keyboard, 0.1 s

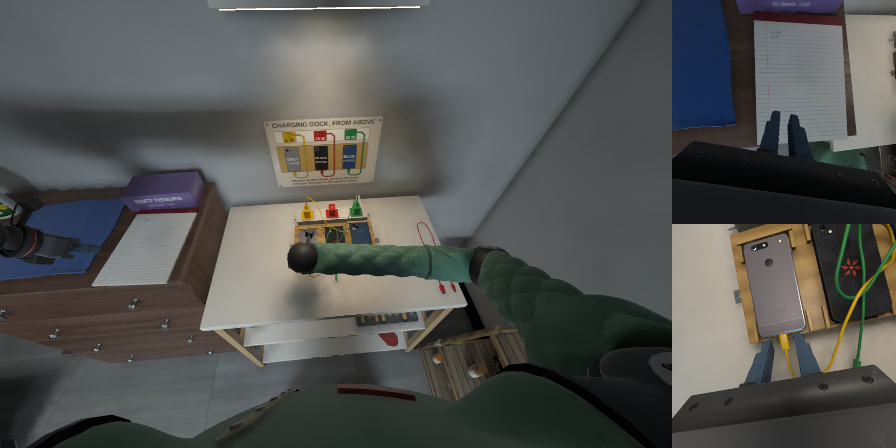R -97 761 456, -4 88 47, 100 0 9, 30. L -655 546 365, 10 88 46, 98 -1 -20, 13. Base. Head -6 50. Camera 1611, 0 77 64, 100 0 0

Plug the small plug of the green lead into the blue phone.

R> d5 r11 s5 q2 L> d19 f5 w2 e5
